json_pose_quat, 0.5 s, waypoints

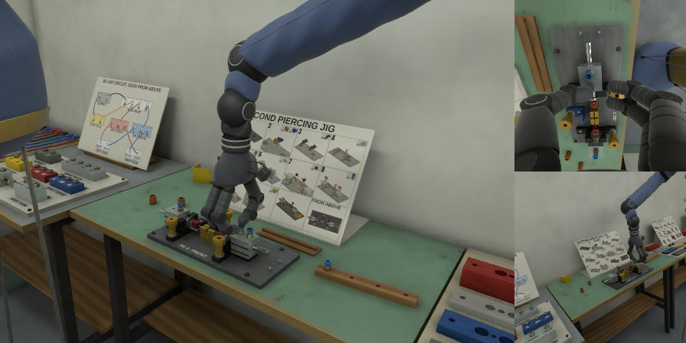R 482 -339 88, 0 0 -100, -90 43 0, 20, tips 0 -22 160, 15 21 160, -15 20 160. Base. Camera -317 -604 521, 91 25 -34, 27 -96 2
{"arm": {"position": [0.482, -0.339, 0.088], "rotation": [0.002, 0.532, -0.847, 0.001], "gripper": 0.020, "thumb": [0.000, -0.022, 0.160], "index": [0.015, 0.021, 0.160], "middle": [-0.015, 0.020, 0.160]}, "base": [0.000, 0.000, 0.000]}

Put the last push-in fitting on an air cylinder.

{"arm": {"position": [0.482, -0.339, 0.092], "rotation": [0.005, 0.532, -0.847, -0.002], "thumb": [0.000, -0.022, 0.159]}}
